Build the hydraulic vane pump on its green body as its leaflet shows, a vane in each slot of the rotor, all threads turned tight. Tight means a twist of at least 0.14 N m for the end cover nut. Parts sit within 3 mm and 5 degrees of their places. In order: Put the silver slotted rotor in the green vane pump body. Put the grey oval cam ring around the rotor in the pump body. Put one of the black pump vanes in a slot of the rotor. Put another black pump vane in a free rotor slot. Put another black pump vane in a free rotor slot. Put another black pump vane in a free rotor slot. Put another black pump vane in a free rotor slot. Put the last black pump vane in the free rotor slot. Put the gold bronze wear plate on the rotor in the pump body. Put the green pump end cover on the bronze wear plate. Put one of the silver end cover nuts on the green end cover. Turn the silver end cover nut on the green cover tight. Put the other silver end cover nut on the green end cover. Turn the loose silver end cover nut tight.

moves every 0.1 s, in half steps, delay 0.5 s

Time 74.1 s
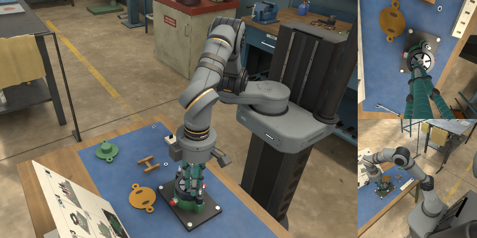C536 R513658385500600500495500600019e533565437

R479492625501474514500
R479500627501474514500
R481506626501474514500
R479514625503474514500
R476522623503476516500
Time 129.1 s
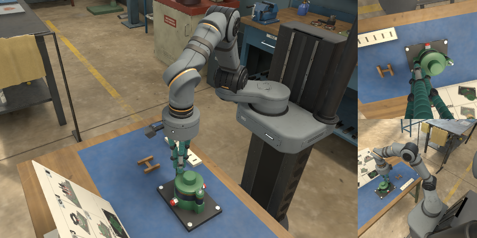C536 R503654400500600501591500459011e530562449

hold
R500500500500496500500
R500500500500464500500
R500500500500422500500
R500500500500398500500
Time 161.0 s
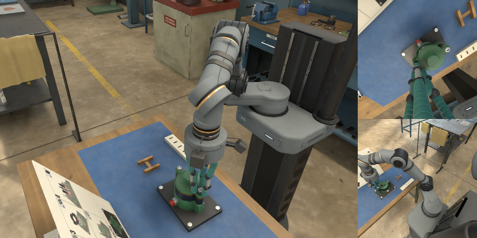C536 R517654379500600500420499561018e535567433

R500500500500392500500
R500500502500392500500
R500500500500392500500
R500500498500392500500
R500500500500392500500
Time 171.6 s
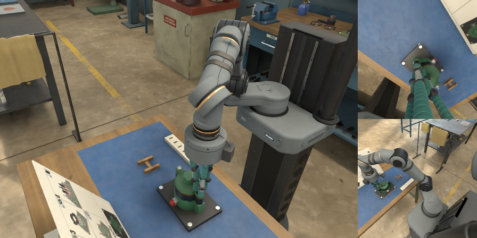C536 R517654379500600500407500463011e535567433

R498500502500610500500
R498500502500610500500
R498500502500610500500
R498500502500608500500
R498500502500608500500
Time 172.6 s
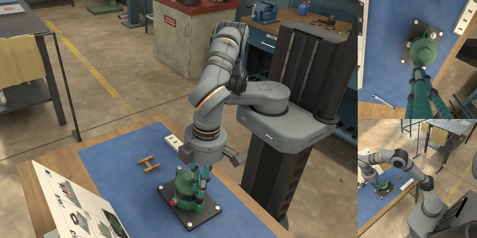C536 R517654379500600500505500600011e535568434

R498500502500610500500
R498500502502608500500
R498500502502608500500
R498500502502606500500
R498500502502572500500e498510500
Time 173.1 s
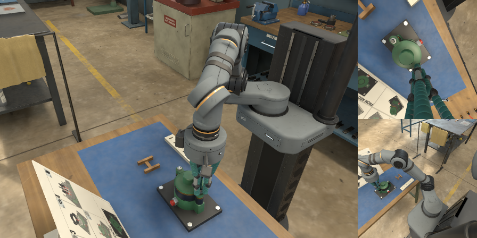C536 R517654379500600500587500549011e535569434

R498500502502530500500
R498500502500508500500
hold
hold
R498500502500500502510
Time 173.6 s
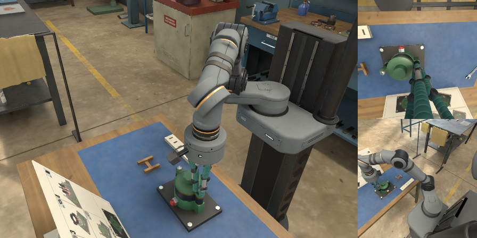C536 R517654379500600500593500463011e535570434

R498500502500500502507
hold
hold
R502500498500496498500
R502500498500464500500
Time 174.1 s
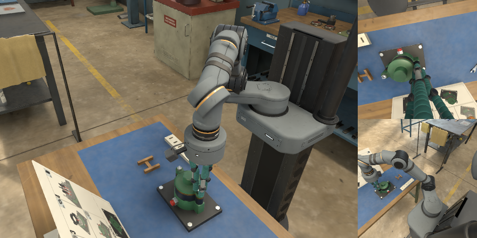C536 R517654379500600500592500460012e535570434

R500500500500422500500
R500500500500398500500
R500500500500392500500
R500500500500392500500
R500500500500392500500
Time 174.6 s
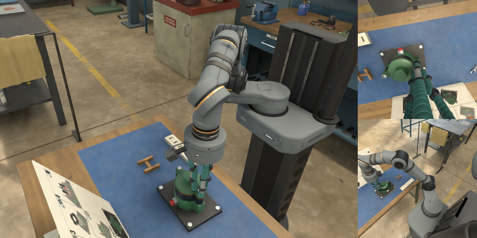C536 R517654379500600500595500470018e535570434

R500500500500392500500
R500500500500392500500
R500500500500392500500
R500500500500392500500
R500500500500392500500e500502502
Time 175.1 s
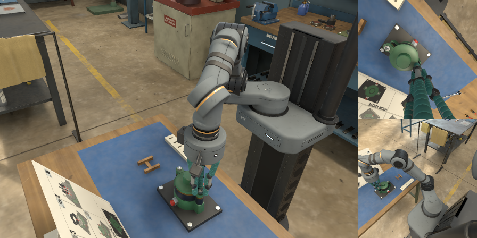C536 R517654379500600501578499562018e535569434

R500500500500392500500
R500500500500392500500
R500500500500392498500
R502500500500390500500
R500500500500392500500
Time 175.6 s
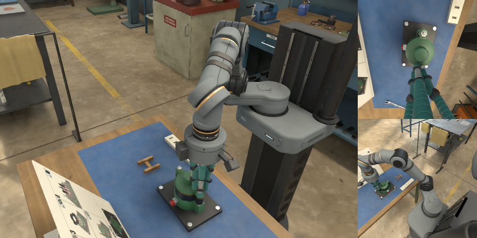C536 R517654379500600501489499599018e535568433

R500500500500392500500
R500500500500392500500
R500500500500392500500
R500500500500392500500
R500500500500392500500e498506500
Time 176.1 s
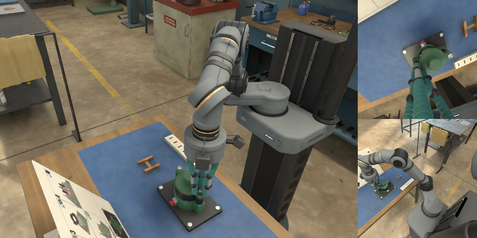C536 R517654379500600500410500544018e535567433

R500500500500392500500
R498500502500392500500
R500500500500390500500
R500500498500392500500
R500500500500394500500
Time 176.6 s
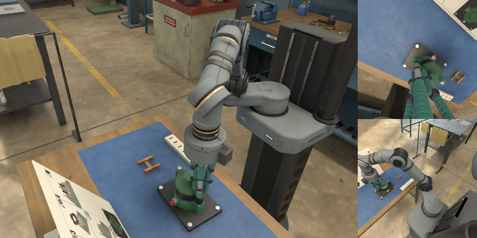C536 R517654379500600500415500448018e535567433

R500500500500428500500
R500500500500470502500
hold
hold
R500500500500502500481
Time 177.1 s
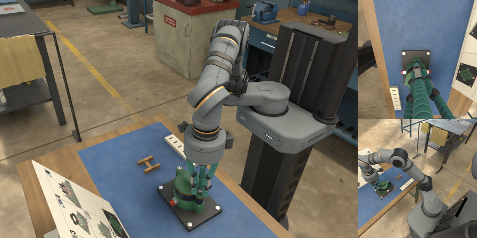C536 R517654379501600501498501400018e535566433

hold
hold
hold
hold
hold
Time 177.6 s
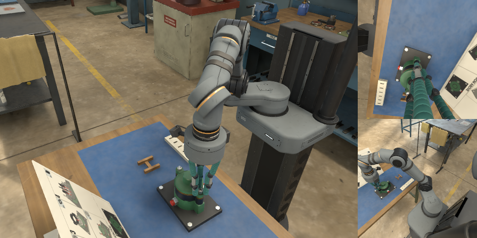C536 R517654379500600501511501401018e535566433

hold
hold
R498500502500516500500
R498500502500556500500
R498500502500592500500
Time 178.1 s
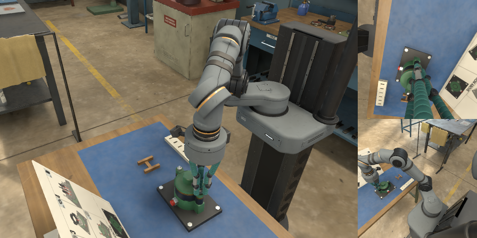C536 R517654379500600501511501401011e535566433

R498500502500608500500
R498500502500610500500e496510503
R498500502500608500500
R498500502500608500500
R498500502500608500500
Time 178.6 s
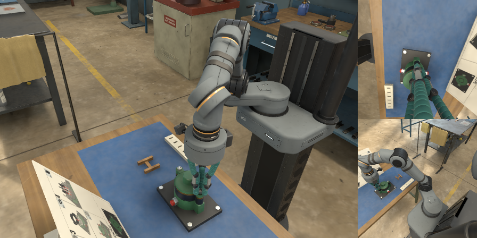C536 R517654379500600501474501403011e535566433

R498500502500608500500
R498500502500608500500
R498500502500608500500
R498500502500608500500
R498500502500608500500
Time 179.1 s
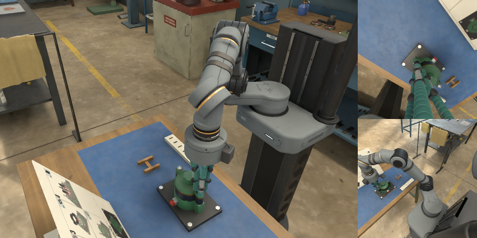C536 R517654379500600500405500470011e535567433

R498500502500608500500
R498500502500608500500
R498500502500608500500e498508500
R498500502500608500500
R498500502500608500500
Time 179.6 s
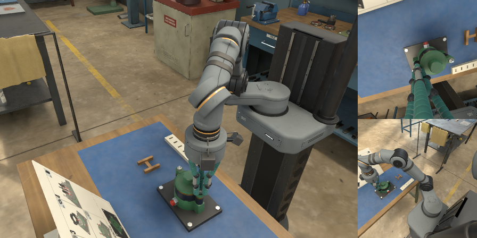C536 R517654379500600500423500564011e535567433

R498500502500608500500
R498500502500608500500
R498500502500606500500
R498500502502608500500
R498500502502608500500e498508500
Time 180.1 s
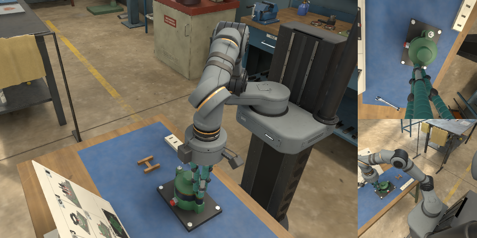C536 R517654379500600500513500599011e535568433

R498500502500608500500
R498500502500608500500
R498500502500608500500
R498500502502590500500
R498500502502550500500
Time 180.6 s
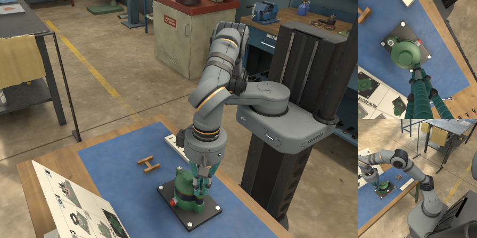C536 R517654379500600501590500543011e535569433

hold
hold
R498500502500500500510
R498500502500500500507
hold
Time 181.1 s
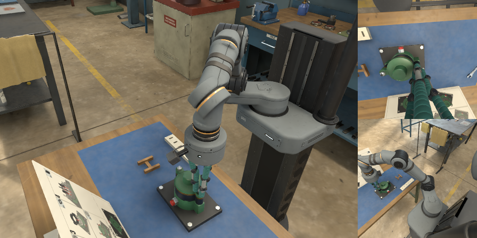C536 R517655379500600501593500464011e535570434

hold
R502500498500496500500
R500500500500462500500
R500500500500420500500
R500500500500398500500e500502502
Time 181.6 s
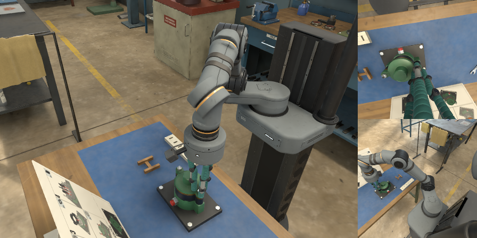C536 R517654379500600500593500463018e535570434

R500500500500392500500
R500500500500392500500
R500500500500392500500
R500500500500392500500
R500500500500390500500
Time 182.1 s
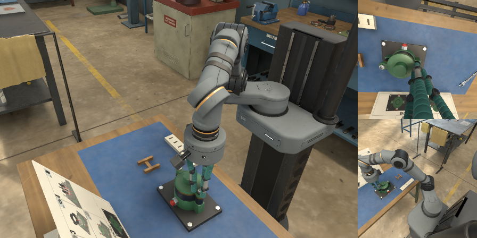C536 R517655379500600501599500510018e535569434

R500500500500392500500
R500500500500392500500
R500500500500392500500
R500500500500392498500
R500500500500392498500
